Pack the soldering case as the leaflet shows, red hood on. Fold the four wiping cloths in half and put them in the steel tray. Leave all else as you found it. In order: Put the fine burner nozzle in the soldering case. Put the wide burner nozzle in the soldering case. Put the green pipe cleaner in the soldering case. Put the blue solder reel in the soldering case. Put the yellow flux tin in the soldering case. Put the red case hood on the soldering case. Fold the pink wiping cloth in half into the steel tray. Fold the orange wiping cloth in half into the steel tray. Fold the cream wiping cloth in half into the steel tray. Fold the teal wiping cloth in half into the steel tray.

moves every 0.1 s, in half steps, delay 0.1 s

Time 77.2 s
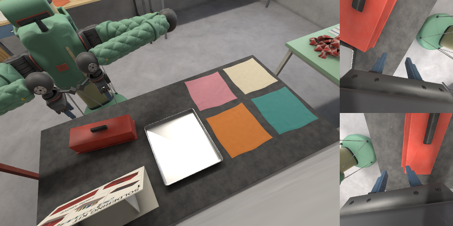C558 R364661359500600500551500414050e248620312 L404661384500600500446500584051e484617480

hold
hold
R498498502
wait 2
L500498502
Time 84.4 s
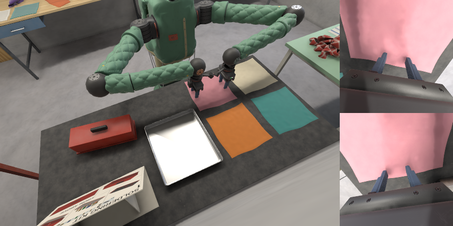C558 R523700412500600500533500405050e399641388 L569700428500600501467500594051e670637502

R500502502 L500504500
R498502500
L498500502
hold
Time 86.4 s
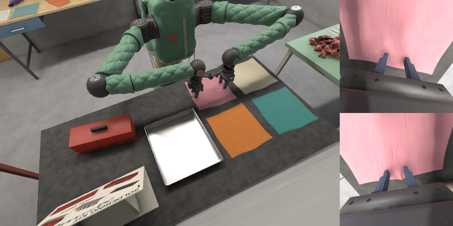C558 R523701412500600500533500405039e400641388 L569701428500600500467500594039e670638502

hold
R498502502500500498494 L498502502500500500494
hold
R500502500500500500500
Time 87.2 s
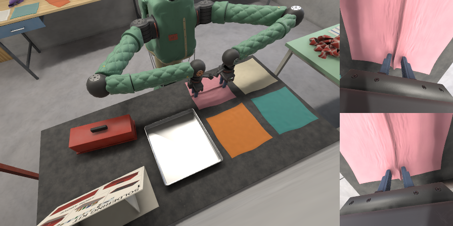C558 R523701412500600500533500405028e400641388 L569701428500600500467500594027e670638502

hold
R498502502500500500494 L498502502500500500494
hold
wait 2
R498502502500500500494 L500502502500500500494
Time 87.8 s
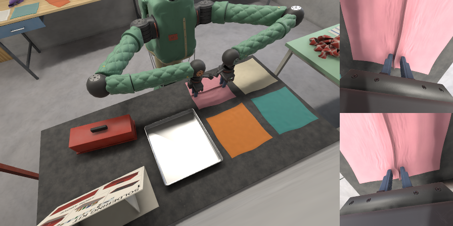C558 R523701412500600500532500405023e400641388 L569701428500600500467500594022e670638502

hold
hold
hold
R498502502500500500491 L498502502500500500492
R498502502500500500491 L498502502500500500492
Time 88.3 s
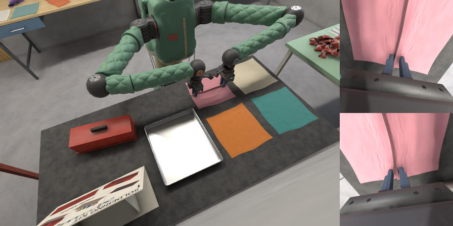C558 R523701412500600500532500405008e400641388 L569701428500600500467500594008e670638502

R498502502500500500495 L498502502500500500495
hold
hold
hold
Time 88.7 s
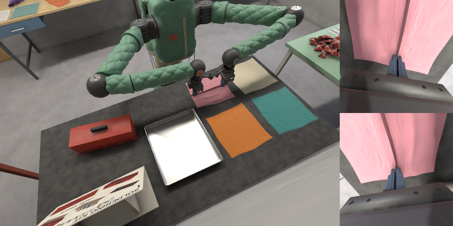C558 R523701412500600500533500405003e400641388 L569701428500600500467500594002e670638502

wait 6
R498494502 L498496502e500498498
R498486502 L498486502e497494496
R498474500 L498474502e497492496
R498462500 L498462502e500488500
R498452502 L499454504e498482500
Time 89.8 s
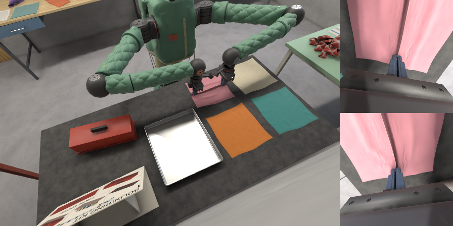C558 R523699412500600500533501405003e399640388 L569699428500600500467500594002e670636502

R498448502 L501448504
R500444502e504472501 L500442502
R500444502 L500444500
R498442502 L498444500
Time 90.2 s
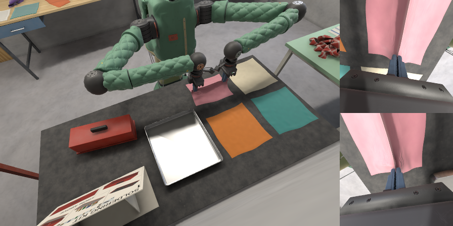C558 R523689412500600500532500405003e399635389 L569689428500600500467500594002e670631504

R498446500 L498444502
R498442500 L498442502
R498444502 L500444502e494478499
R498444502e505476503 L500444502e494476499
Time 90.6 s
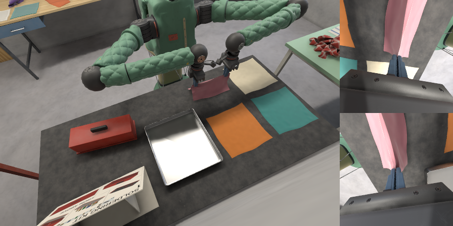C558 R523678412500600500533500405003e399629389 L569678428500600500467500594002e669626504

R500446502e505474503 L498444500e493478497
R500450502 L498450500e495482497
R498460500 L500460502
R498468500 L500468502
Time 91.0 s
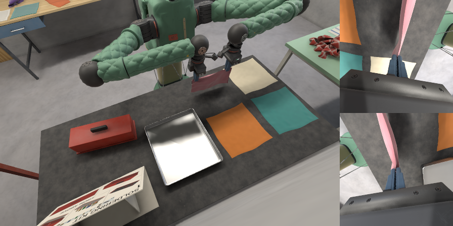C558 R523666412500600500533500405003e400622391 L569666428500600500467500594002e668620505

R498476500 L498478502
L498488502
L498494502
hold
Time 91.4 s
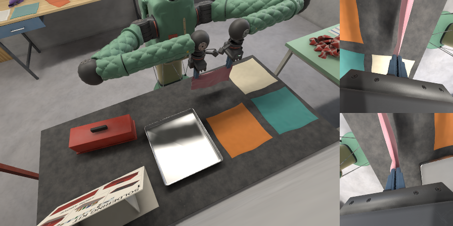C558 R523662412500600500532500405003e400621391 L569663428500600500467500594002e668618505

hold
hold
hold
hold
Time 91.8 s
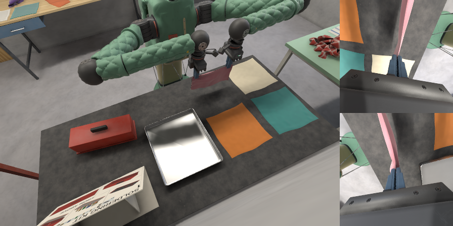C558 R523663412500600500532500405003e400621391 L569663428500600500467500594002e668618505

hold
hold
hold
hold
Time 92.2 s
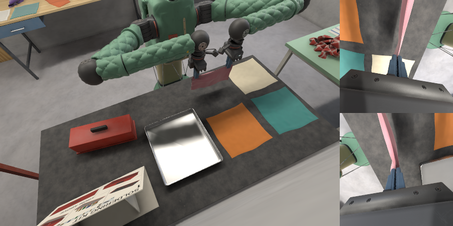C558 R523663412500600500532500405003e400621391 L569663428500600500467500594002e668618505

hold
hold
hold
hold
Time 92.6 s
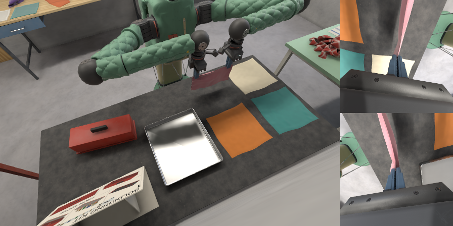C558 R523663412500600500532500405003e400621391 L569663428500600500467500594002e668618505

hold
hold
hold
hold
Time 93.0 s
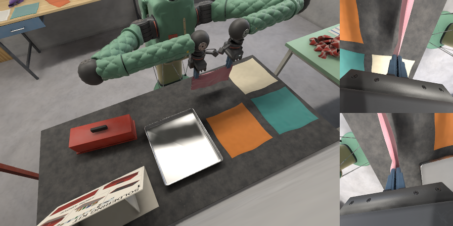C558 R523663412500600500532500405003e400621391 L569663428500600500467500594002e668618505

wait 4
R497496494498500500500 L497496494
R494496487498500498500 L496496487
R490496477496500499500 L492498477498500498500
R488498468496500499500 L488498468495500497500
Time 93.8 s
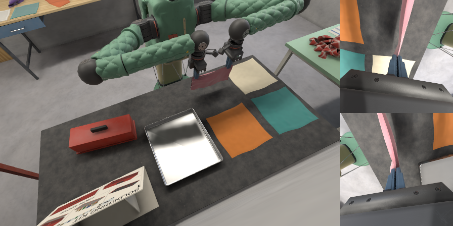C558 R522662410500600499532499405003e398622391 L568662426500600500467500594002e667618503

R484498458494500499500 L485496460493500497500
R481498451493500497500 L481496452493500497500
R479496441491498497500 L478496443491498497500e472496454
R476496433491498497500 L476496435491498497500e469496451
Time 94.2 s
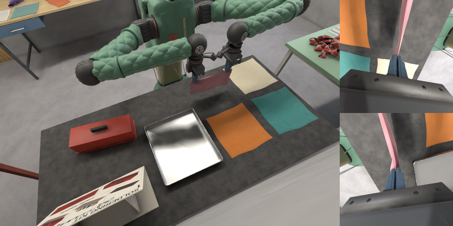C558 R519663400502600496533495406003e393624393 L565663417502600496467504594002e662617495

R476496431491500497500 L476494431489498498500e464496447
R476496431491500495500 L476496431491500495500e464500445
R475496429489498496500 L476496433489500496500e462500448
R475496429489498498500 L476498433489500496500e462504448
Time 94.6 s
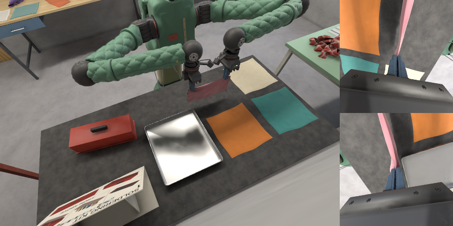C558 R514662386504599490533489406003e386626395 L560662403504599490467510594002e655615486

R478496431491500497500 L476496433489498498500e463502452
R478496431491500497500 L478496433491498497500
R478496433489500498500 L478496433491498495500
R478494431489500498500e487508504 L476496433489500496500
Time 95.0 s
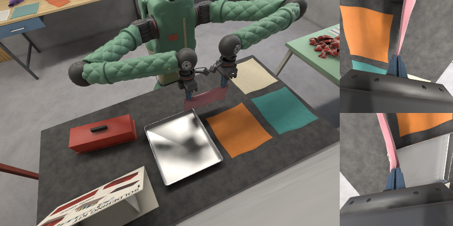C558 R509662371506599484534483407003e382628396 L555662388506599484466517593002e647615476

R478496433489498496500e489508504 L478494435489500498500
R478494433491498495500e487508504 L478494435489498498500
R478494431491500497500e490512502 L478496433491498495500
R477494429489500498500 L476498433491498495500
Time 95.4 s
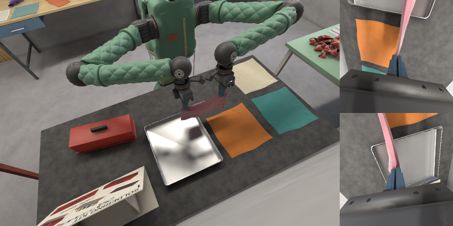C558 R504662356509597479534477409003e378629398 L550662374509597478466523591002e639614468

R478496431489500498500 L478496433489500498500
R478496433489498498500 L478496433489500498500e452506458
R478494433491498495500 L478496433489498496500e448504456
R478494433491500495500 L478494435491498495500e446504457
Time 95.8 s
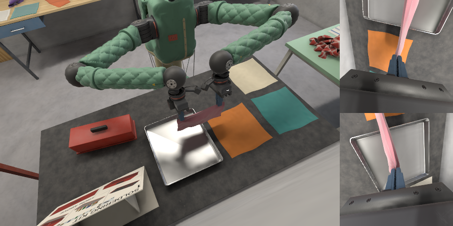C558 R500662343510596473534471411003e376630398 L545662361510596473466529590002e632614462

R478494433491500497500 L478494435491500497500
R478496433489500498500 L478496435489500498500
R478496433489500498500 L480498434489498498500
R478494431489498496500e507508495 L478496433489498496500
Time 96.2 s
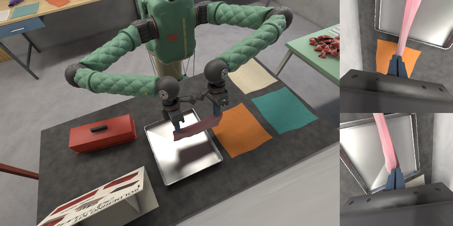C558 R495662328513594468534465413003e375632399 L540661347513594468466535587002e622614455

R478494431489498496500 L478496431491498495500
R478494431489500496500 L476496433491500495500
R478496431491500497500 L478498435489500498500e437514462
R482494432491500497500 L482498434489498498500
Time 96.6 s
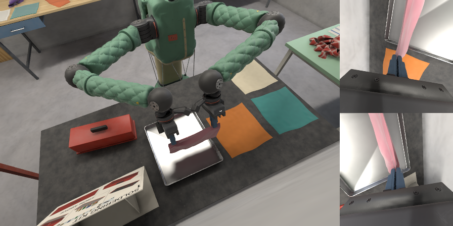C558 R489662312516591461533458416003e375633399 L535662330516591462466541585002e608615447

R489496437489500496500 L491496437489498496500
R494500440487500496500 L494500440487500494500
R499506445487500496500e520512488 L501504447487500494500
R502508455487500496500 L504508455487500496500
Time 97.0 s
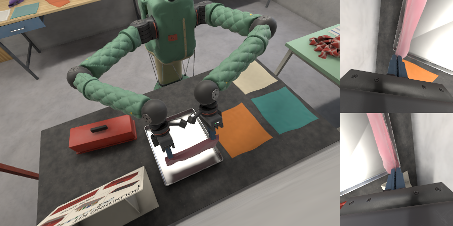C558 R487662300518588456533453418003e377635398 L532662319518588456467547582002e601616443

R505514469 L505516469491500497500
R503522483496500499500 L503524483
R503524493 L503526493
R500522500 L502522500
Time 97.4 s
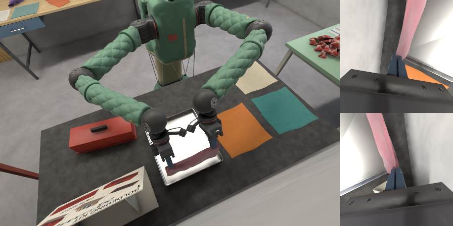C558 R487666292520585451532448421003e378637397 L532667311520585452468552579002e597620440

R501516504 L501516504
R501510504 L501510504
L503504504
L503500504e484510493
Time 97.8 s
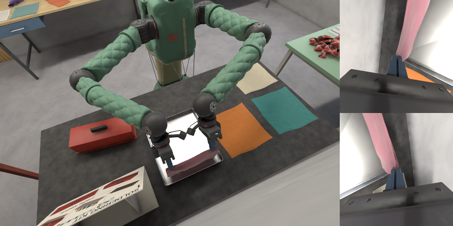C558 R487670292520585451532447421003e377639397 L532670311520585451468552579002e597621440

hold
hold
R500496502498500500500
hold
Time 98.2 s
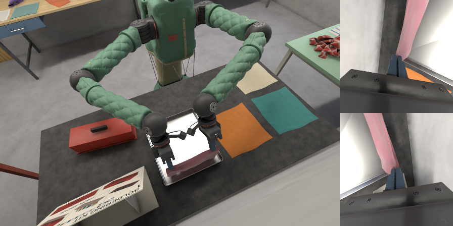C558 R487670292520585451532447421003e377639397 L532671311520585451468552579002e597621440

L503496504
L505496505
hold
hold
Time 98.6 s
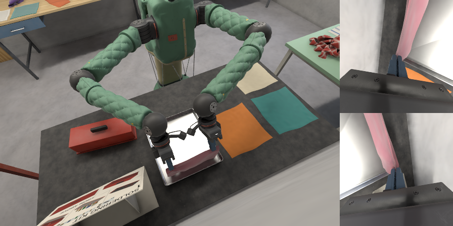C558 R487670292520585451532447421003e377639397 L533671311520585451468552579002e598621440

hold
hold
hold
hold
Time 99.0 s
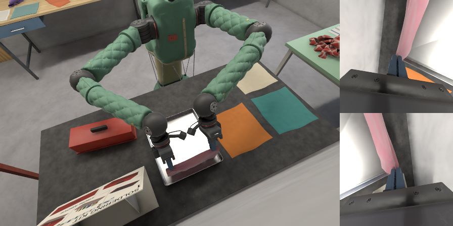C558 R487670292520585451532447421003e377639397 L533671311520585451468552579002e598621440

hold
hold
hold
hold
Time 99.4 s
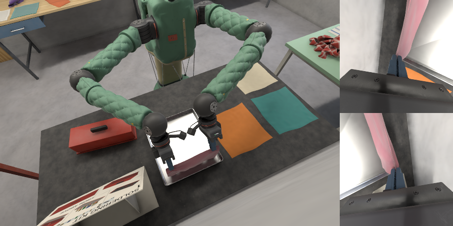C558 R487670292520585451532447421003e377639397 L533671311520585451468552579002e598621440

hold
hold
R499502504 L501502504
R497510507 L499508506
R495518509 L498518511
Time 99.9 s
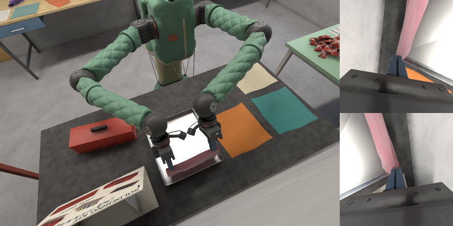C558 R487672292520585451532447421003e377640397 L533672311520585451468552579002e598621440

R494522511 L496522513498500498500
R491520518e492510503 L495522519
R490518524498500498500 L492520524498500498500
R490514526496500499500 L493516528
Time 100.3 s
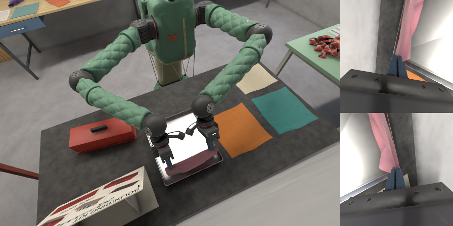C558 R486677295521584451532446422003e373641399 L531677314520584450468554578002e600623441

R490518526 L491518528498500498500
R490518524 L492518526
R492518524498500500500 L492520524
R492518524 L492518526498500500500e499516496
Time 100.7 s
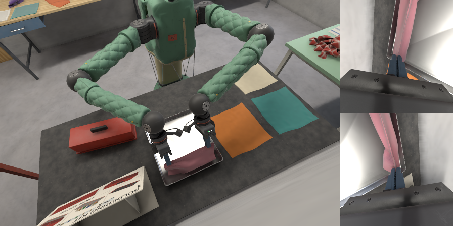C558 R484681300521584449532445423003e369643401 L529681319521584449469555578002e602624441

R490518526 L494518525e497514494
R490516524 L492518526e497514496
R490516524498500498500 L492518526
R490520524 L492518526
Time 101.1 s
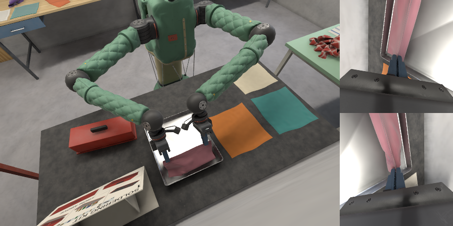C558 R482685304521583449531445423003e365645403 L527686324521583449469555577002e605625442

R490518524 L492518524500500498500
R492518524 L492520526
R492518524498500500500 L492518526498498498500
R490520524 L492520526
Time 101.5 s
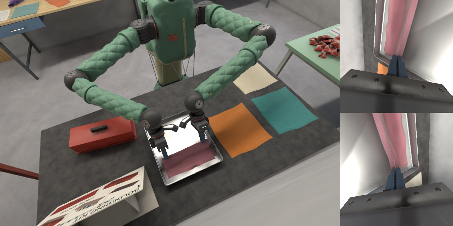C558 R480689308522583448531444423003e362647405 L526690328521583448469556577002e606626443

R490518524 L492518524
R490518524 L492520524
R492516524498500500500e491508506 L494518523
R492516522e493502505 L494518523498500500500
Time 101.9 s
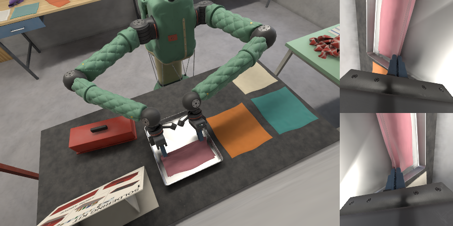C558 R478695313522582448531443424003e358649408 L524695333522583448469556576002e607628443

R493512519e496504503 L495510519
R497508515 L497510515
R497502509498502500500 L498504511500500498500e489504494
R497500505 Le488506492
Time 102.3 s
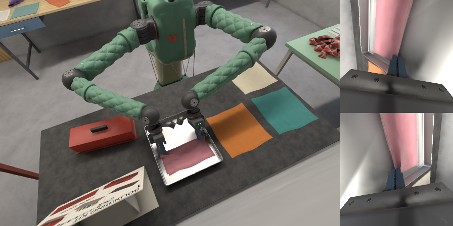C558 R477697316522582447531443424003e356649409 L523698335522582447469557576002e608628443

R499498504
hold
hold
hold
hold
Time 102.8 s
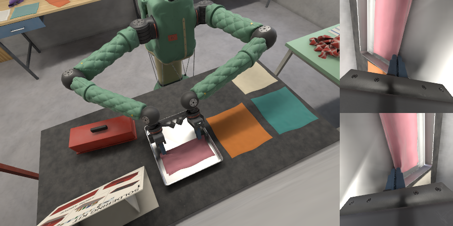C558 R477698317522582447531443424003e356649410 L522698336522582447469557576002e608628443

R500494502500500500515 L501496504500500500515
hold
hold
hold
L500496502
